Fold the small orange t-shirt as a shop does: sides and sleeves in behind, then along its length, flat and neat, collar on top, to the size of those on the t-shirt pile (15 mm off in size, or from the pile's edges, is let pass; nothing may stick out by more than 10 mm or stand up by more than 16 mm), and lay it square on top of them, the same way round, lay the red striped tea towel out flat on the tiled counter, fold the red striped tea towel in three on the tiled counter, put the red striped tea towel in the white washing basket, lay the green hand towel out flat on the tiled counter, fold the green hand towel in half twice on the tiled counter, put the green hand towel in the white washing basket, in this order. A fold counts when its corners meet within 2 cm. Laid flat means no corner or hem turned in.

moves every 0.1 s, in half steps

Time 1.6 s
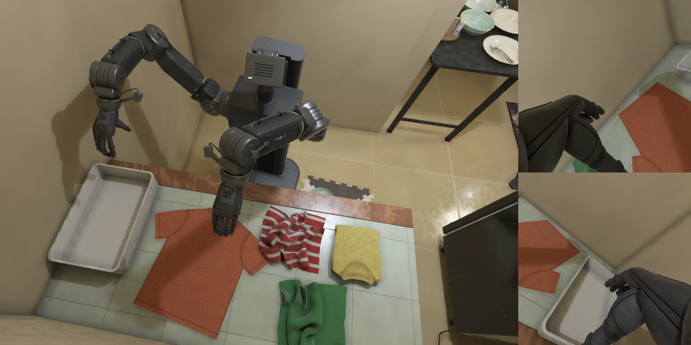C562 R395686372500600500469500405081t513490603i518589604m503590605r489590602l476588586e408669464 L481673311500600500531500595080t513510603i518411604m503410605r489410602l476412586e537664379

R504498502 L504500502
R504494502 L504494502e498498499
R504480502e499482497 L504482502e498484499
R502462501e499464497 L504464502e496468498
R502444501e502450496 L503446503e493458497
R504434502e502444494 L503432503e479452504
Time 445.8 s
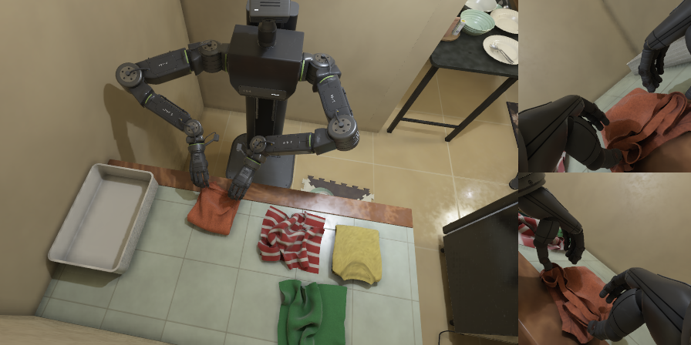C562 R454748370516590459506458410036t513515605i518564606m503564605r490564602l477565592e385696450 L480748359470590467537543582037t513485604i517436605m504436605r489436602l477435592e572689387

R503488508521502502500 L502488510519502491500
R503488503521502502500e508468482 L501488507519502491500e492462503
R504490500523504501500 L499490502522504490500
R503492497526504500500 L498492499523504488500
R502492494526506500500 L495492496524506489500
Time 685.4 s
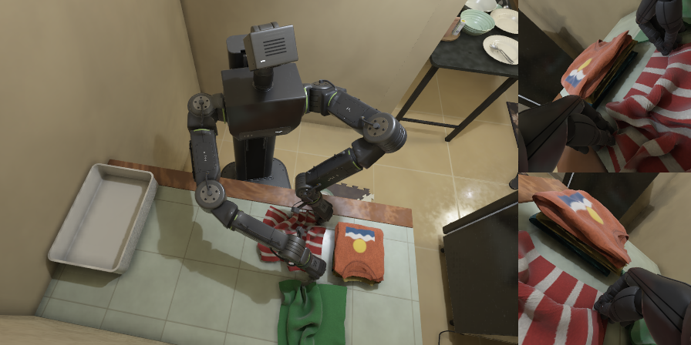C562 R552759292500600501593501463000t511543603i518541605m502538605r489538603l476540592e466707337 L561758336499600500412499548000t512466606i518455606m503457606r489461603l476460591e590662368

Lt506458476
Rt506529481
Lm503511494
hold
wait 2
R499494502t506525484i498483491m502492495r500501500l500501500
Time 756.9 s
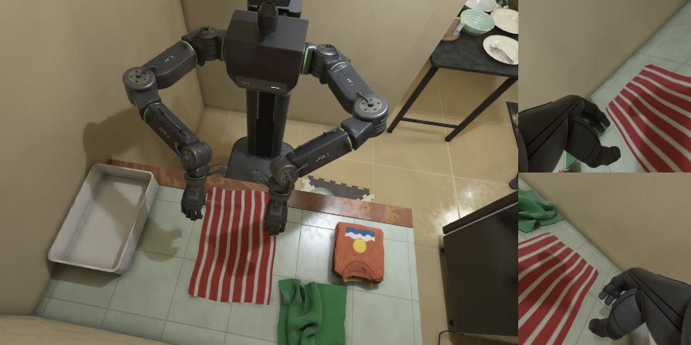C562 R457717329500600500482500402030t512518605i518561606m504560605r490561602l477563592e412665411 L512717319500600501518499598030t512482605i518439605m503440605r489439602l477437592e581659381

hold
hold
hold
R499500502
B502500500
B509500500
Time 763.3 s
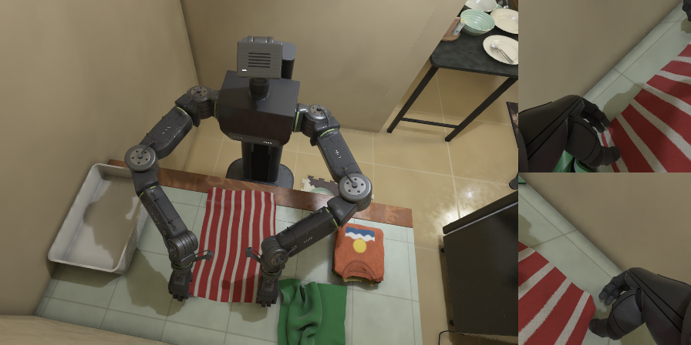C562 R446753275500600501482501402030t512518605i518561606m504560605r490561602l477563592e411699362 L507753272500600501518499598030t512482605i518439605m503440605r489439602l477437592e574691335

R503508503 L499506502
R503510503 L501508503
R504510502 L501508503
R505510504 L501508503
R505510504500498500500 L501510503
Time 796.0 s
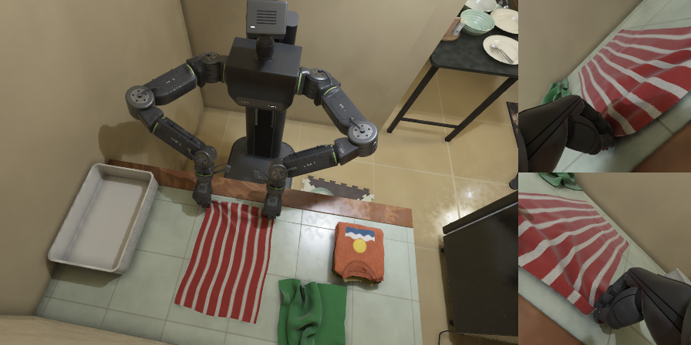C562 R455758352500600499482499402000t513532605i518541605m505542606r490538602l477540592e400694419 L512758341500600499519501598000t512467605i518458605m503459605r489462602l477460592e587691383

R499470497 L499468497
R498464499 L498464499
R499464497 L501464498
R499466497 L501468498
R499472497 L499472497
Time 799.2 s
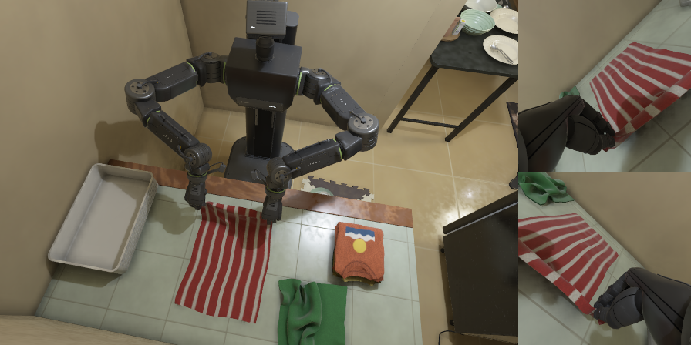C562 R454738343501600503482503402000t513533604i518541605m505542605r490538602l477540592e403685418 L511738331500600503518497598000t512467605i518458605m503459605r489462602l477460592e584682383

B503500500
B513500500
B526500500
B535500500
B539500500
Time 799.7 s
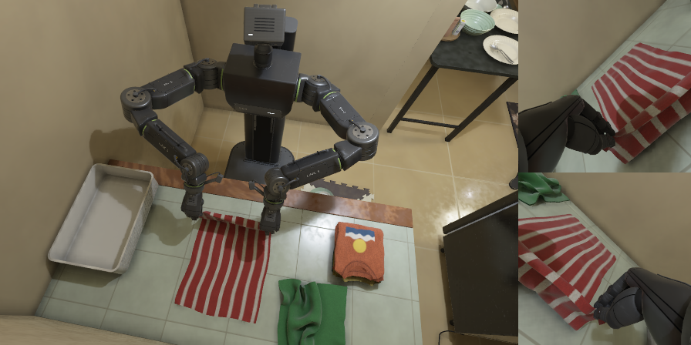C562 R452738333500600503482503402000t513533604i518541605m505542605r490538602l477540592e401685408 L509738322500600503518497598000t512467605i518458605m503459605r489462602l477460592e582682374

B536500500
B527500500
B514500500
hold
hold
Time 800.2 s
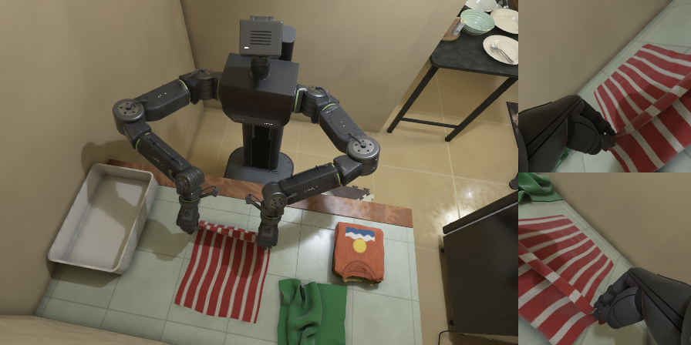C562 R450738321501600503482503402000t513533604i518541605m505542605r490538602l477540592e399685397 L507739310500600503518497598000t512467605i518458605m503459605r489462602l477460592e581682362

hold
hold
hold
hold
hold
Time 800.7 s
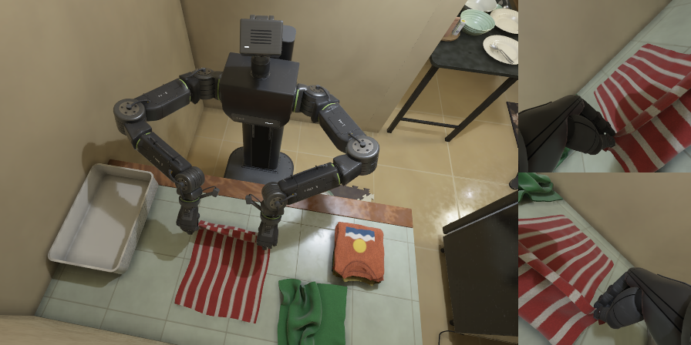C562 R450739322501600503482503402000t513533604i518541605m505542605r490538602l477540592e399685397 L507739310500600503518497598000t512467605i518458605m503459605r489462602l477460592e580682362

hold
R500500500 L500500500
R499508493503500499500 L499508493503500499500
R499516487505500498500 L496516483504500500500
R500524480507500499500 L495522476507500499500
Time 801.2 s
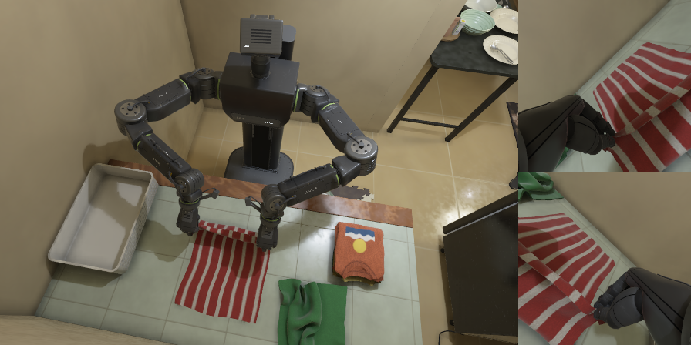C562 R449740320501600505482505402000t513533604i518541605m505542605r490538602l477540592e400686396 L507740308501600505518495598000t512467605i518458605m503459605r489462602l477460592e579683362

R498528475509500499500 L495528472510500498500
R498534473509500499500 L496532470510500498500
R498538475509500499500 L495536472507500499500
R498540475507500499500 L495538472505500498500t506463478
R499540478505500498500 L496540474504500500500
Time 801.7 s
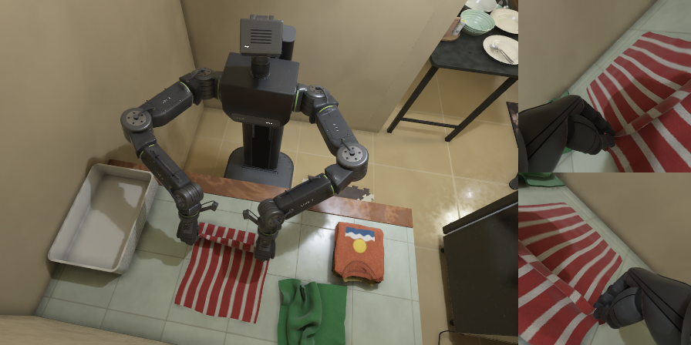C562 R449748315502599512482512402000t513533604i518541605m505542605r490538602l477540592e404690391 L505748302502599512518488598000t512467605i518458605m503459605r489462602l477460592e574687359

R499538478 L496540474504500500500
R499538478503502499500 L498540475
R500534480 L499536478
R500528485500500500500 L499530482
R499518491 L500518489
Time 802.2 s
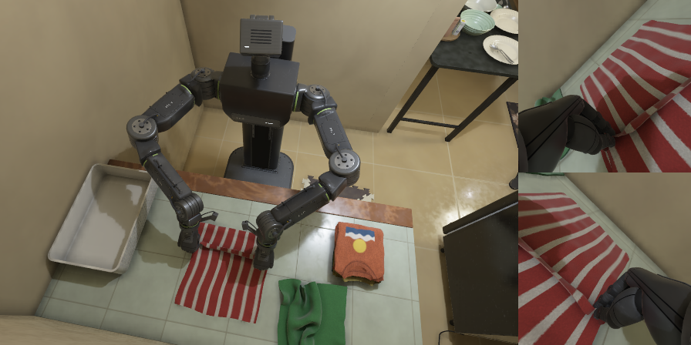C562 R449755310503599514482514403000t513533604i518541605m505542605r490538602l477540592e407695388 L505755297502599514518486597000t512467605i518458605m503459605r489462602l477460592e570693357

hold
hold
hold
R501498498 L501500498
R499498493497500501500 L499500493498500499500
R498498488 L498500488e486500498
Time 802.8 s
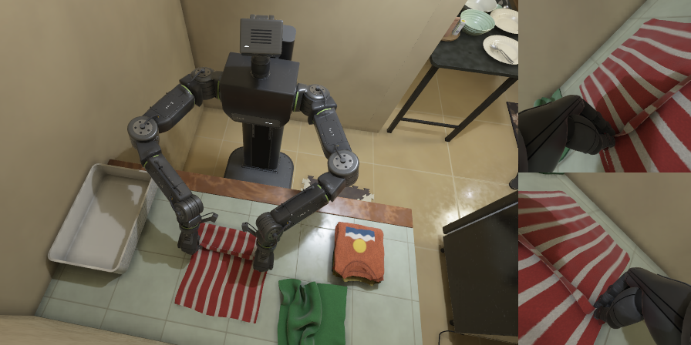C562 R449756309502599513482513403000t513533604i518541605m505542605r490538602l477540592e408696387 L505756296502599513518487597000t512467605i518458605m503459605r489462602l477460592e569694357

R497500486497500501500e513498490 L499500487497500501500e486500498
R498500484497500501500 L499500487496500500500
R496500483496500500500 L497500486
R497500486 L497500486
R498500488496502500500 L498500488497500501500
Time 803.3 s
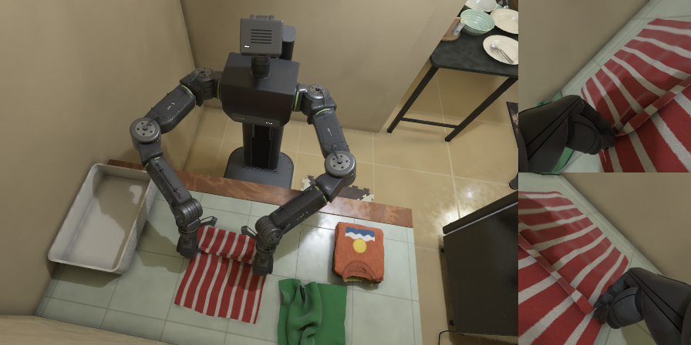C562 R448757305502599511482511402000t513533604i518541605m505542605r490538602l477540592e410696386 L504757292502599511518488598000t512467605i518458605m503459605r489462602l477460592e566694356

R499498493
hold
R499498502
hold
hold
hold
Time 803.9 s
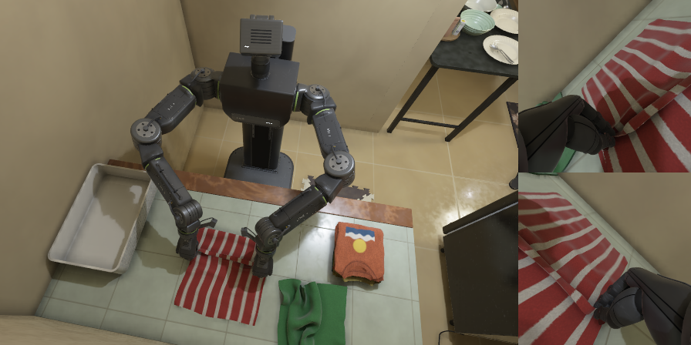C562 R448757304502599510481510402000t513533604i518541605m505542605r490538602l477540592e410696386 L504757291502599510518489598000t512467605i518458605m503459605r489462602l477460592e566694356

R502498505497498501500t505534480i497481490l499501500 L500498504496500500500i497520490m502510494r500499501
R502498510493498501500t503523488i498491495m498497497r499507502l497507501 L501498509493500501500t504476488i499510496m501502498r499492502l497494501
R502498512490500502500t501498498i500512501m499514500r498521502l497519502 L502498510490500502500t502502498i500489500m501486500r498483502l497482502
R502498512490500502500t500479500i500524500m499525500r498528500l500528500 L502498512488500502500t501521500i499478501m501477501r500475500l500473500
R502498510488500502500t501474501m500523501r501519499 L502498510488500502500t501526500i499477500m501476500r501480499l501481499
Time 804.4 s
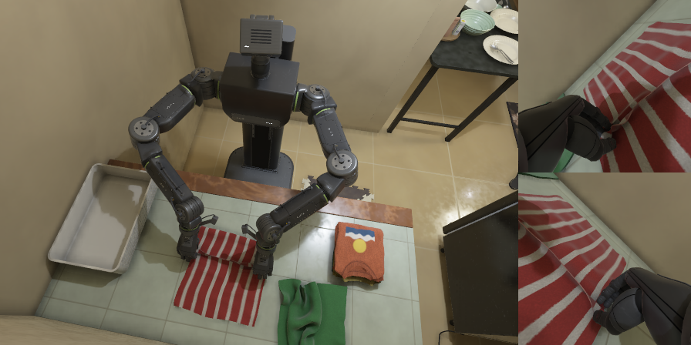C562 R448756305501600505482505402023t513523604i517558606m504560605r488562603l475563593e409695387 L504757292501600505518495598021t513477604i518444606m503442606r488441603l475438593e568694357

R502498510488500502500t500479501i501517499m499514500r502509499 L502498510488500502500i499481499m501483499r502489499l502487498
R502498510488500502500t500492500i500507500r502505499l501505499 L502498510488500502500t500509500i499491499m500493499r501493499l501494499
R502498510490500502500i500503500 L502498512488500502500t500502500m500499500
R501498509490500502500 L502498510490500502500
R502498510490500502500 L502498510489500504500
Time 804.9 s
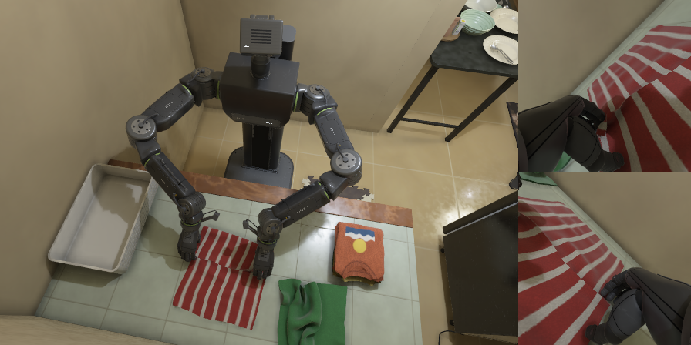C562 R448756307499600497482497402046t513510604i518569605m503569605r490569602l476571592e406695389 L505757294500600496518503598047t513491604i517431605m503431605r489431602l476430592e571693357

R502500510488500502500 L501498509489500504500
R502500510488500502500 L501498509488500502500
R501498509488500502500 L501498509488500502500
R501498509490500502500 L502498510488500502500
R501498509490500502500 L503498508488500502500
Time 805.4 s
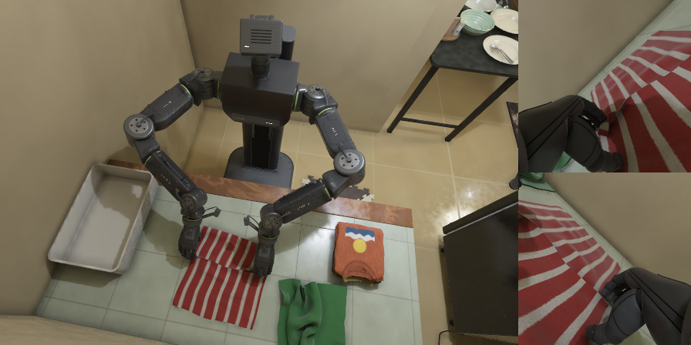C562 R448756308498599489482489402046t513510604i518569605m503569605r490569602l476571592e404696390 L505756295498599488518512598047t513490604i517431605m503431605r489431602l476430592e574694358

R502498510488500502500 L503498508488500502500
R501498507488500503500 L501498507488500502500e504498502
R501498507490500502500e497500503 L501498509490500502500
R500498504493500501500
hold
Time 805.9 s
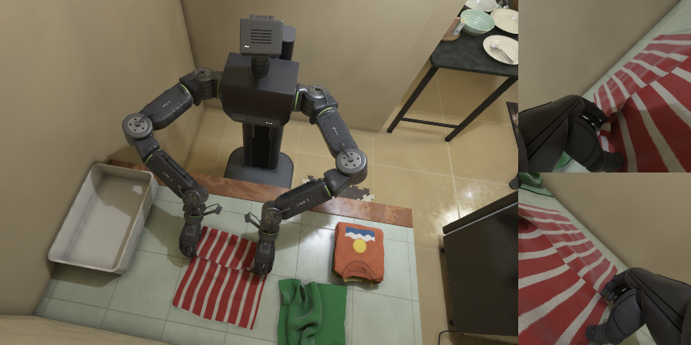C562 R449756309496598482482481403046t513510604i518569605m503569605r490569602l476571592e402696392 L505756296497598481518519597047t513490604i517431605m503431605r489431602l476430592e576694359

R501498503
hold
hold
Rt500506500i500495500m500495500r500495500l500496500 L501496498493502501500
R501494503 L502492494486504503500
R501492503t500505500i500495500m500495500r500495500l500496500 L501492492481506503500
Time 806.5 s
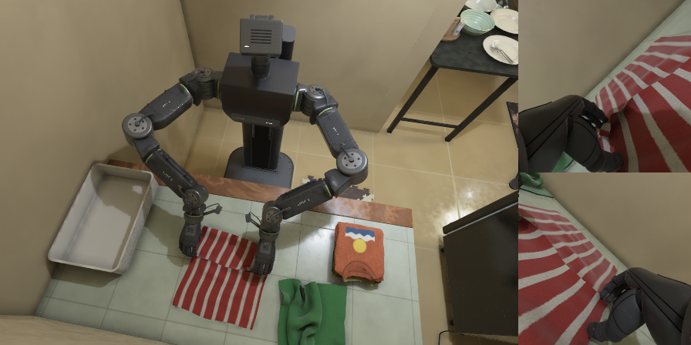C562 R449756309496598482482481403037t513515604i518564605m503565605r490565602l476567592e402696392 L505756295496597477519523595047t513490604i517431605m503431605r489431602l476430592e576694359

R501490503t500504500i500496500m500495500r500496500l500496500 L502492490481506505500
R499490502t500508499i500495499m500498499r500494500l500493500 L500492489481506505500
R499488502t500501500i500498500m500498500r500499500l500499500 L501494487481504505500
R499486502502500501500t500506499i500496499m500498499r500496500l500496500 L500496485485504504500
R500486500504500500500t501515496i500491498m501494499r500495500l501495500 L499498482488502502500
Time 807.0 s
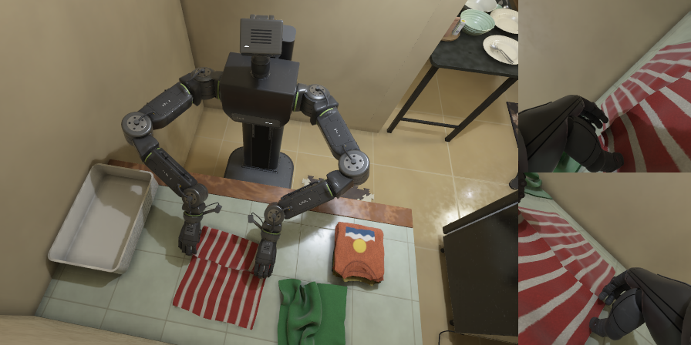C562 R448754309496598482482482403025t513522604i518558605m503560605r490559602l476561592e402695392 L505754291492593465521536591046t513490604i517431605m503431605r489431602l476430592e579697359

R501484498507500499500t500498500i500501500m500500501r500501500l501500500 L499498478493502501500
R501482498508500497500m500502501l500503500 L498498475
R499480497510500498500 L497498472
R500478496510500498500 L497498472
R498480495510500498500 L497498472e475502492
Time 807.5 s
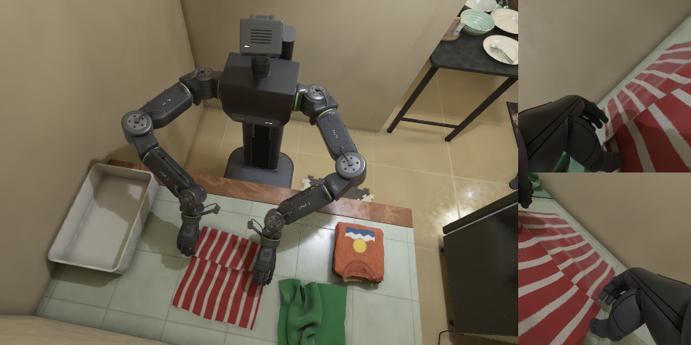C562 R448750308498599489482488402030t513518604i518560605m503561605r490561602l477563592e403693391 L504754285491593463522538590046t513490604i517431605m503431605r489431602l476430592e577698358

R500484496509500499500 L495498472e478498495
R498486495507500499500 L496498474
R501490494507500499500 L496500474
R499488491507500499500 L498498475
R501490492507500499500 L498500475
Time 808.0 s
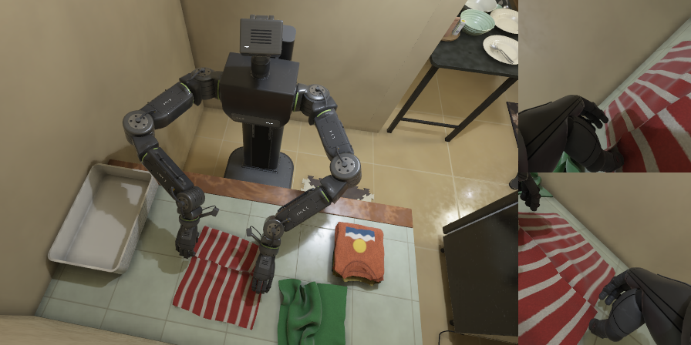C562 R448748306499600494482494402030t513518604i518560605m503561605r490561602l477563592e405692390 L503755280491593463522538590047t513490604i517431605m503431605r489431602l476430592e572698357

R501490492507500499500 L497498477
R501492492507500499500 L495500476
R501494492507500499500 L497500477
R499496491 L496500479
R501496494 L497498486
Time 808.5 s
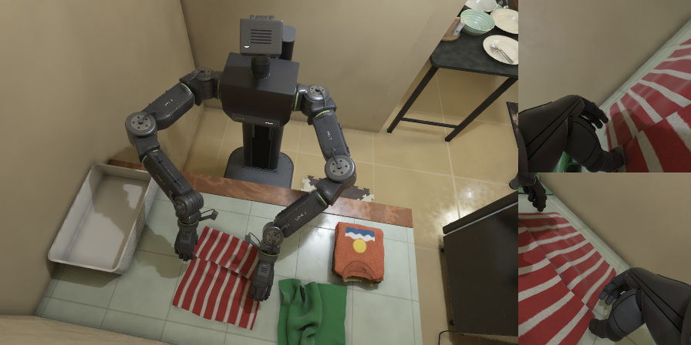C562 R448747304500600499482499402030t513518604i518560605m503561605r490561602l477563592e407691388 L502755274491593463522538590047t513490604i517431605m503431605r489431602l476430592e568700356

hold
hold
hold
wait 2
L500486500
L499472497
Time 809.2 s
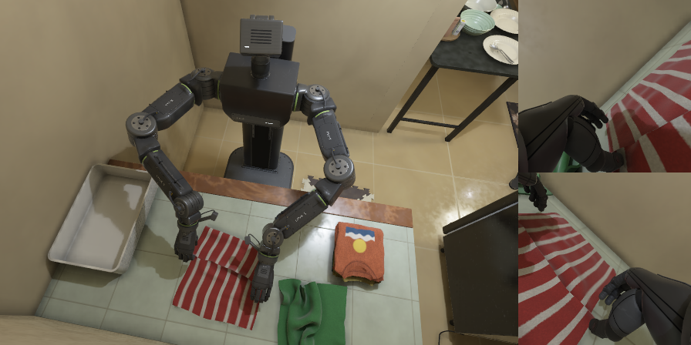C562 R448746304500600499482499402030t513518604i518560605m503561605r490561602l477563592e408691388 L502754273491593463522538590047t513490604i517431605m503431605r489431602l476430592e568700356

L501460498504500500500e491468501
Re506496496 L502456501509498499500e489464500
L507458505514498497500
L509462508517498496500
L514470513517498496500
